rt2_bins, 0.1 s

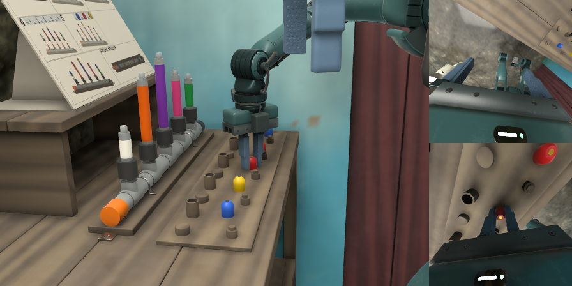R 367 -337 22, 0 0 -100, -88 -48 0, 20. L 368 224 321, 0 0 -100, 0 -100 0, 110. Base. Camera 453 629 365, -1 -96 -29, -100 2 -4

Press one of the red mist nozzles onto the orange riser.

0 131 129 139 128 128 128 255 128 128 128 128 128 128 0 128 128 128
